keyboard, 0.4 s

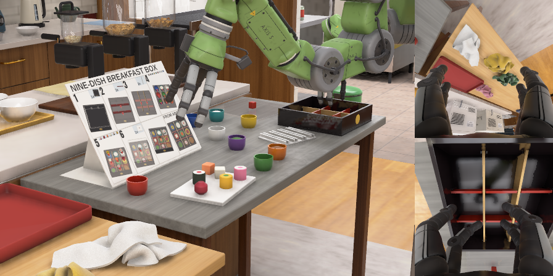R 438 560 2396, 0 100 0, -58 0 -82, 82, tips 18 -57 148, 18 41 150, -18 41 150, -18 -11 147. L -46 319 1292, -37 93 -7, 18 0 -98, 126, tips 18 74 147, 18 -74 147, -18 -74 147, -18 74 147. Base. Camera 642, 0 28 96, 100 0 0

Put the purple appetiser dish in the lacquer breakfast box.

R> z44 thumb 0 -15 -5 index 0 17 -3 middle 0 16 -2
